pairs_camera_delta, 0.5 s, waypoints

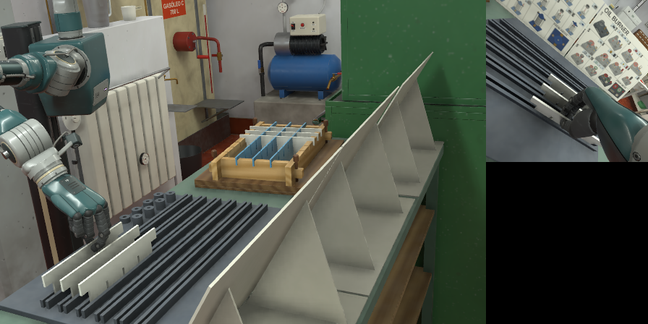R -281 151 1078, 8 94 34, 90 8 -43, 0, tips 15 40 124, 23 54 125, 6 54 125, -10 40 60, -21 39 54. Base. Camera 551, -7 -94 -34

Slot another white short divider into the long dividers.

position x=-4 y=-58 z=-19 rotation rx=+0.0 ry=-0.2 rz=-0.1 thumb thumb_x=+2 thumb_y=+13 thumb_z=-5 index index_x=-1 index_y=-6 index_z=-2 middle middle_x=-1 middle_y=-7 middle_z=-3 ring ring_x=+0 ring_y=+2 ring_z=-4 little little_x=+0 little_y=+1 little_z=-2
